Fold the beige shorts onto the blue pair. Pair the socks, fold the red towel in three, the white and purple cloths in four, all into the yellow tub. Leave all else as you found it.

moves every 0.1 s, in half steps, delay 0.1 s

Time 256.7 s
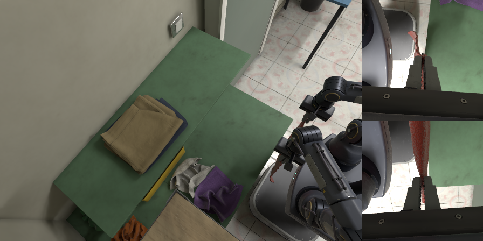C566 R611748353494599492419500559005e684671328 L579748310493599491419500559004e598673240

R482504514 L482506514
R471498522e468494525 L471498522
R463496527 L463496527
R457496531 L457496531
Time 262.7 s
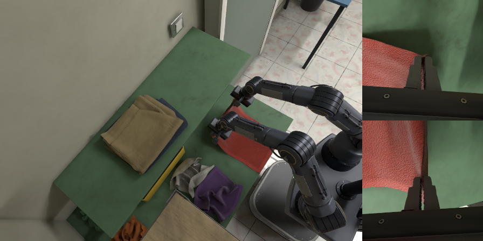C566 R544796402469595510423469556004e610698351 L512795358470595509423470556004e577696307

hold
hold
hold
R495500504 L495500504503500501500
R490502508503500501500 L488504508
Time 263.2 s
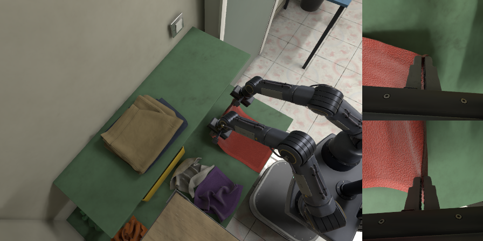C566 R543796402469595509423469556004e610698351 L512795358469595509423469556004e577696308

R490506508503500503500 L488506508501500504500
R493506504 L494506506
R504508499501500504500 L504508499503500503500
R512508492 L512508492
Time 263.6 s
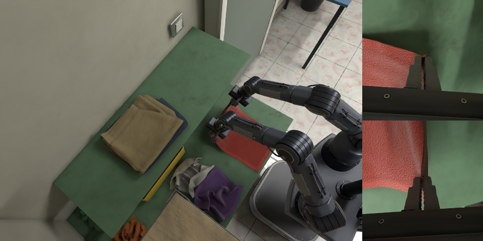C566 R541797403468594510423468555004e609700352 L510797360468594510423468555004e576698309

R520508485 L520506485
R524508482503500501500 L525508481501500502500
R525506481 L527508481
R527506481 L525506481
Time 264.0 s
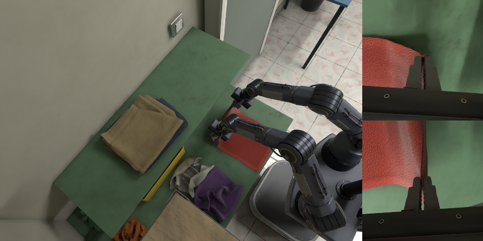C566 R545799401467594511424466555004e611697352 L513799358467594511424467555004e578696308

R525506481501500502500 L524506482503500501500
R522506484503500503500e508490493 L524506484503500503500
R522504484504500505500e508490493 L522504484504500505500
R522504484504500505500e513486500 L522502482504500507500
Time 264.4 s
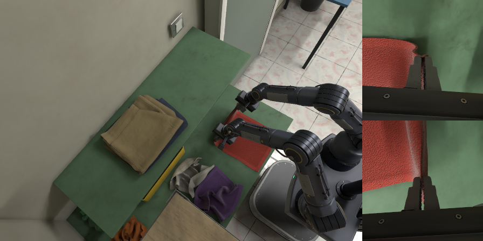C566 R550801397466593512424465555004e614694350 L519801354466593512424465555004e582693307

R520504485504500507500e516486505 L522502484504500507500
R520504485504500507500e517486507 L520504485504500507500
R520504485504500507500 L518506486504500507500
R520506485506500506500 L519508487504500507500
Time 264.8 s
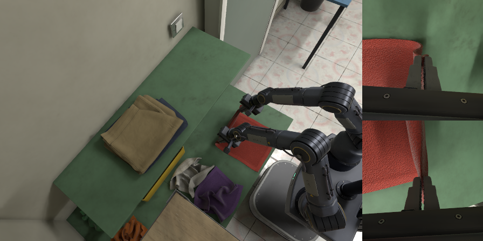C566 R554802394461591515426460554004e617691351 L523802351462591515426460554004e587691307

R519510487506500506500 L517510488504500507500
R517512488504500507500 L519512487504500507500
R515514489504500507500 L517514486504500507500
R517516488504500505500 L517516488506500504500
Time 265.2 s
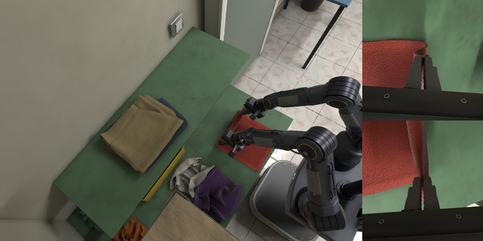C566 R558804391457589518428455552004e621689355 L526804348457589518428455553004e591690309

R517518488504500505500 L517518486506500504500
R515516489504500505500 L515518487504498505500
R515516489504500505500 L515516489504500505500
R515516489504500505500 L516516491504500505500
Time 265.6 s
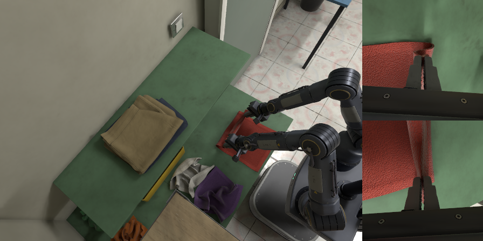C566 R561808389454587520430451551004e624689363 L530808346454587520429451551004e595692312

R515518489 L515518489504500505500
R513518489504500505500 L513518489
R513520489e504520543 L513520489503500503500
R511518490501500504500 L512518492503500503500
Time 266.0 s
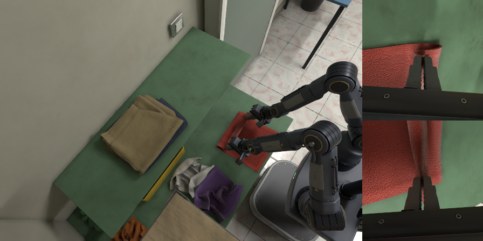C566 R564813387452585522431447550004e625692371 L533812343452585522431448550004e598695316

R510516491501500504500 L510516492501500504500
R506510494 L506510494
R505504496
L503500497
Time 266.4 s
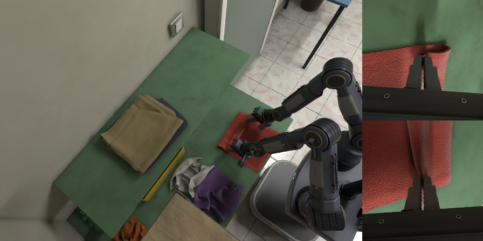C566 R566816386450583523432446549004e625695377 L535816342450584523432446550004e600698319

hold
hold
hold
R503498497 L503498497
R506500494 L506498494
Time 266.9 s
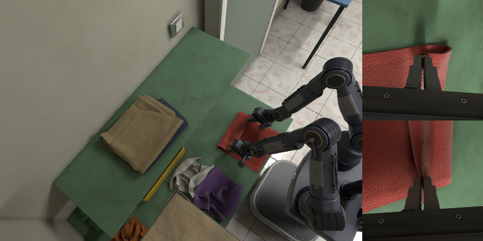C566 R566816385450583523432446550004e625695377 L535816342450584523432446550004e600698320

R510500492 L510498492
R513498489 L512498492
R512498492 L510498492
R508498493 L508500491
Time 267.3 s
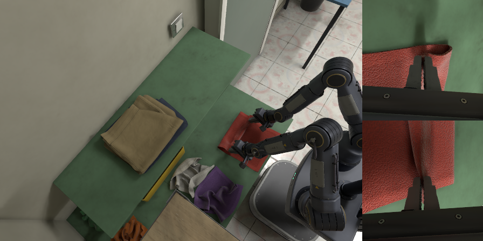C566 R568816384450583523432446550004e626695378 L537816341450584523432446550004e601697319

L504500494
hold
hold
R503498497499500498510 L501498497499500498510
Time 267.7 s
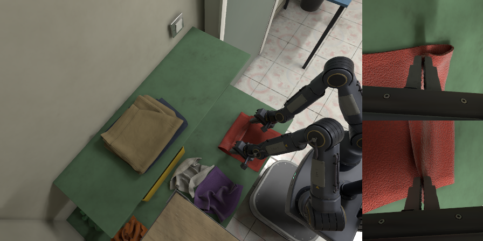C566 R569816384450583523432446549004e626694378 L538816340450584523432446550004e602697319

R505498496496500495512 L503496497496500495512
R505496496495500491500 L503496497495500491500
R505496496492500488520 L505496496492500490523
R504496494491500486500 L504496494492500488500
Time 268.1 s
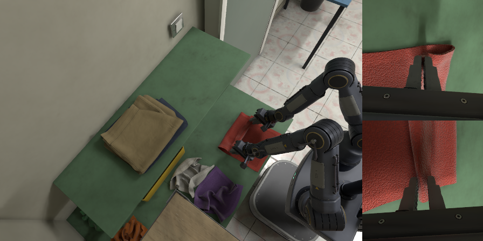C566 R570816383453586521430450551016e626693375 L538816340454586521430450551004e600695317

R503496495492500488511 L505496496492500488522
R503496495492500488500 L503496497492500488500
R504496499490500489511 L503496497489500487512
R501496497490500489500e472504440 L503498497489500487500
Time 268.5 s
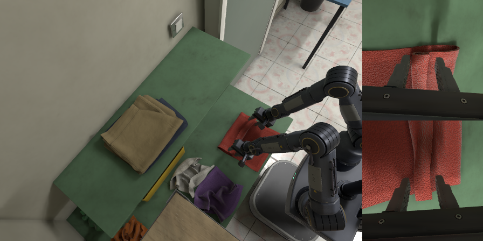C566 R570816382462591515426460554038e622690363 L539815339462591515426460554038e594693313

R502498499492500488506 L502498499492500488505
R501498497494500489500 L499496498494500489500
R502498499495500491500 L501496497496500493500
L502498499497500497500
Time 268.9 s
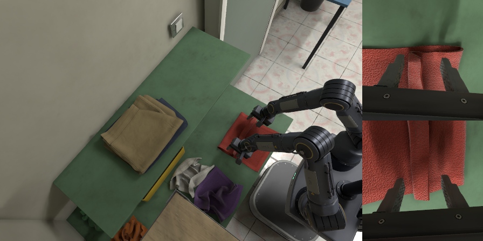C566 R571815382470595509423470556055e617691352 L539815339470595509423471556055e589691309

hold
R502498499
hold
hold
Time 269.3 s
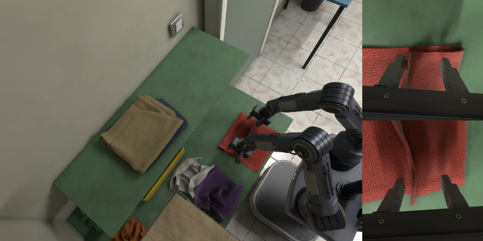C566 R571815382472596508422473556055e616692350 L539815339472596508422473557055e588692309

hold
R511494494499500498500 L510494492499500498500
R522488489497500497496 L520488485497500497496
R534482481496500495500 L532484477496500495500
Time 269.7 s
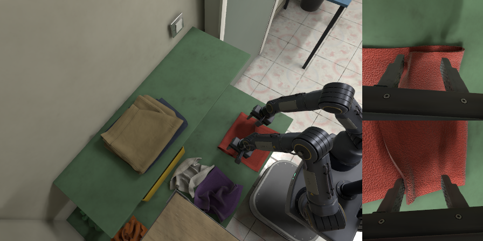C566 R571815382472596507422473556055e617691350 L540814338472596507422473557055e588691309

R542482474496500493493 L539482471496500493493e506478475
R547488470493500492500 L544488467493500492500e504480473
R548496467492500490489 L546496466492500490496e504486480
R546500468492500488500 L546500468492500488500
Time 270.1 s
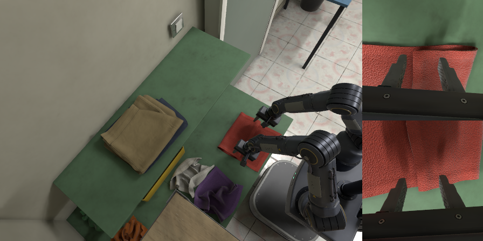C566 R580812377477597504421479557048e621687346 L548811333477597504421479558048e590687304

R548502466491500486496 L546500466489500487496
R550504465489500485500 L550504465489500485500
R548506467489500485500 L548506466489500485500
R537506473492500488500e496502487 L539506472492500488500
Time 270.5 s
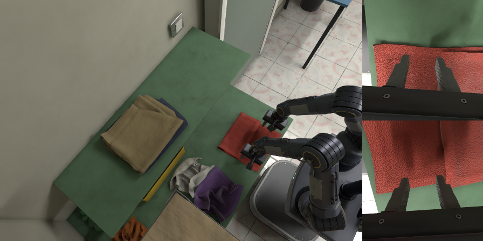C566 R590812370487599497419491558040e623686343 L558812326487599497419491559040e591685301

R529504478492500490500e494504487 L529504480492500490500
R517502486e494504494 L515502489
R505500496499500498497e497502499 L505500496
Re498502501
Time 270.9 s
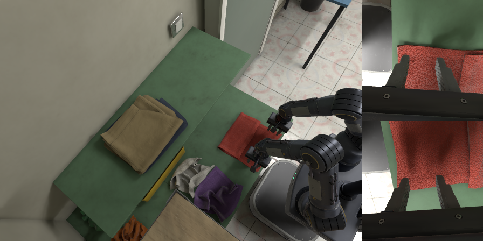C566 R596813365494599492419500559040e622686341 L564813321494599492419500559040e590684300

hold
hold
hold
R508504498 L505504496
R513512496 L511512494
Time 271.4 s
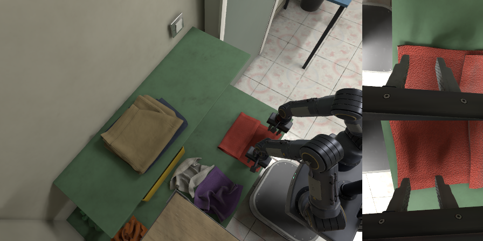C566 R596813366494599492419500559037e622686341 L564813321494599492419500559040e590684300

R518518496 L516518493
R518522496 L516520491
R511520496 L510520492
R508518498 L505518496
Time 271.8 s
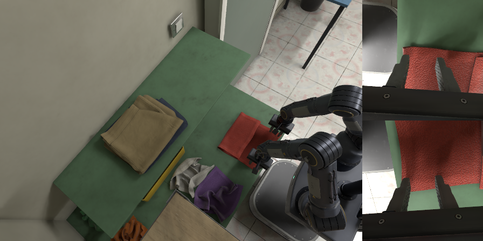C566 R599818365494599492419500559037e621687344 L567817320494599491419500559040e590686303

R504514499 L502516499
R502512499 L502512499
R501508497 L502508499
R502506499 L501504497500500500497
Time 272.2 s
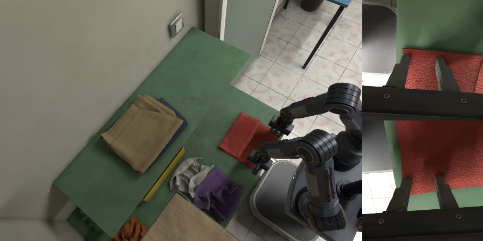C566 R599821365494599492419500559037e619689348 L567821320494599491419500559040e589688306

hold
L502502499
hold
hold
hold
